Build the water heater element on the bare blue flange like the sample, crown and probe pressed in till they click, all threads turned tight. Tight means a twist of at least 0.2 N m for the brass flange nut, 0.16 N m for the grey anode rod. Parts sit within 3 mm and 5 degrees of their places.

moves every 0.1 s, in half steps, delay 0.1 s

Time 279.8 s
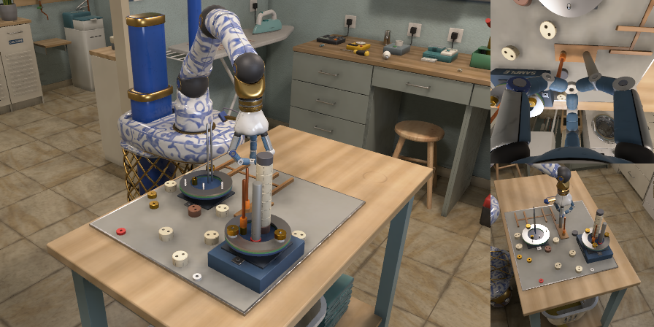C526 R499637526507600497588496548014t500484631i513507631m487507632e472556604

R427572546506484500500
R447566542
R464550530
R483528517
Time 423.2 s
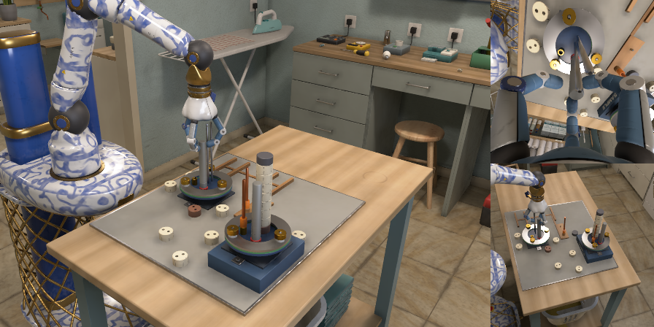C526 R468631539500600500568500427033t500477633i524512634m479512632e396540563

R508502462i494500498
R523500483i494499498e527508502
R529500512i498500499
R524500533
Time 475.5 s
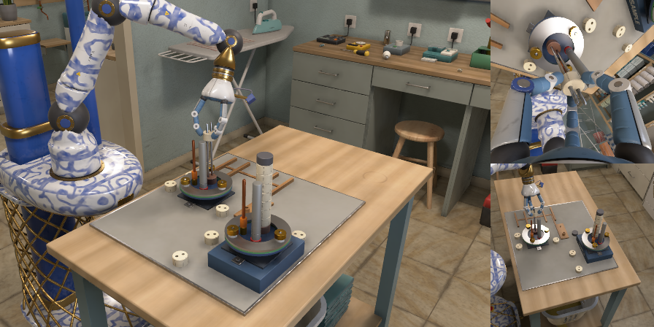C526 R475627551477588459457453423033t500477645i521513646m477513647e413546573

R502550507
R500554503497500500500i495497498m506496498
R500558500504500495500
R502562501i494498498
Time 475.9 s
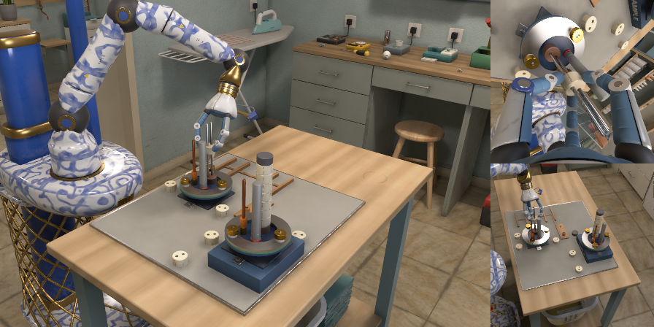C526 R475639552474585453458447427034t500477646i522512647m477513647e419550576

R502562501
R502558501m507497498
R502548501
R502534501i495498498
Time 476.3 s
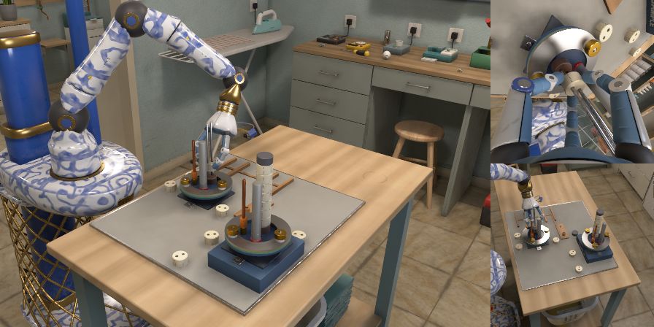C526 R476650552474585453458447427034t500477646i521513647m476514647e423553576

R502518501
hold
Rt500499500
hold
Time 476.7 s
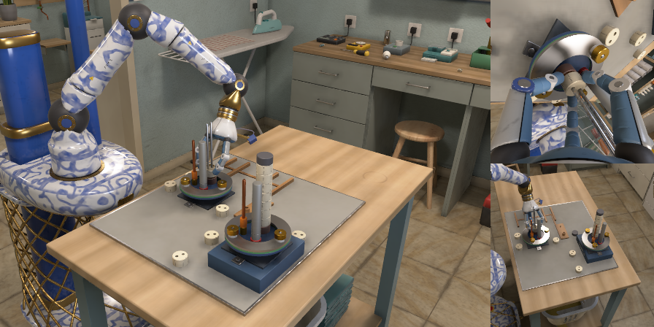C526 R476654552475585453458447426035t500476646i521513647m476514647e425555577

Ri496499498m506497498
R500498500t500501500i499500499m502499499
R500496500t500501500i501500500m499500500
Rt500499500i501501500m499501500
R503492503t500498500i502501500m498501500
R507476514t500497500m498501500
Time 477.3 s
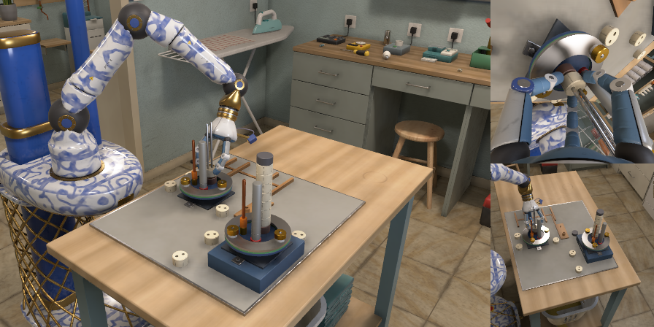C526 R476653552475585454458447426038t500476646i523514647m474515648e424555577

R517462523t500495500i504502500m496502499
R540466521507500498500t500495500m498501499
R563480512515500494500m500500499
R579492478524500487500t500498501i501500500
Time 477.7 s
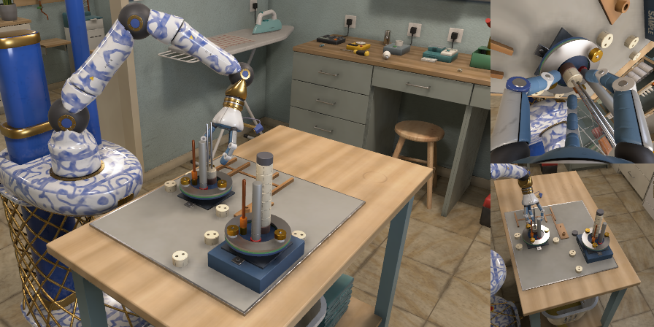C526 R485647556476588458457452424046t500470646i526516647m472516647e426556577

R579502444531500482500
R548512407532500480500
R510524386532498480500
R473538383531496482500
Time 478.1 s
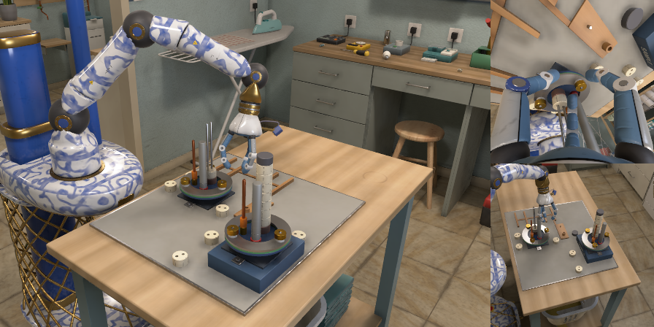C526 R496649539489597480453477415046t500469647i527516647m473516646e428557562

R453550395530494483500
R451552422526494485500
R460546448520494488500
R477528475511496493500
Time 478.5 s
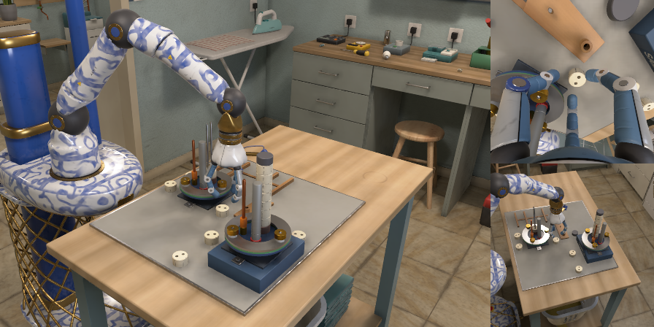C526 R487659523499600497455496411046t500470647i527516647m473516646e423555551

hold
hold
hold
R497514497502500501500
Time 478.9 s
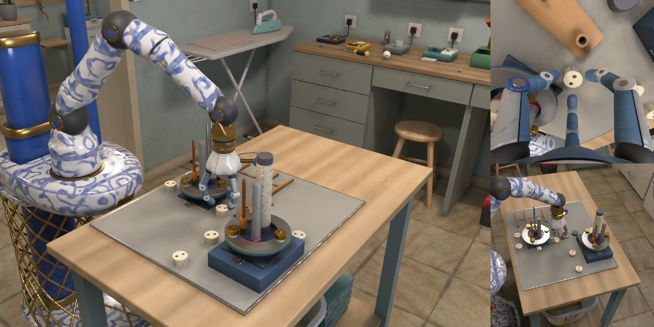C526 R486661521501600500456500410046t500470647i527516647m473516646e421555547

R494528498
R496528499
R497520500
R500510500
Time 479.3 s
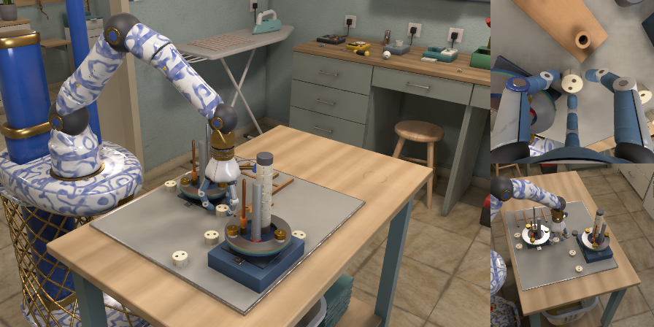C526 R485666521500600500456500410046t500470647i527516647m473516646e423556546

R500504500
hold
hold
Rt500504500i497498500m502499500
Rt500506500i496497500m507496500
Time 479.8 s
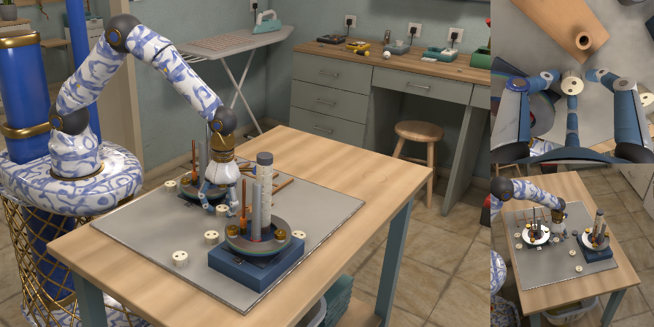C526 R485667521500600500456500410045t500470647i526515647m473516646e423557546

Rt500506500i496497500m508495500
Rt500506500i495497500m504498500
Ri495497500m504498500
Rt500503498i497498498m503498498
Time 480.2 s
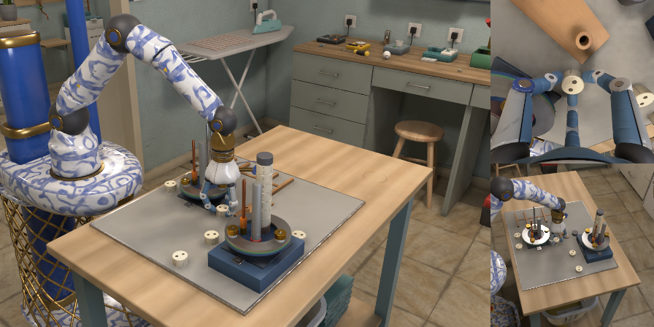C526 R485667521500600500456500410033t500476647i522513647m479513647e423557546

Rt500506497i493496496m508494496
hold
Rm507495497
Ri494497498
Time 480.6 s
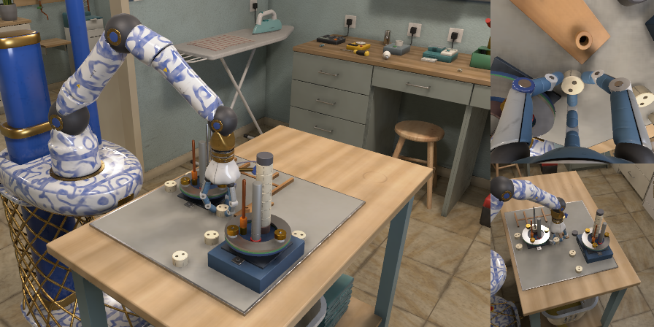C526 R485667521500600500456500410031t500477646i521512646m479512646e423557546

hold
hold
R500474500t500505498i495497498m506496498
R499448502500496500500i496497498m505496498
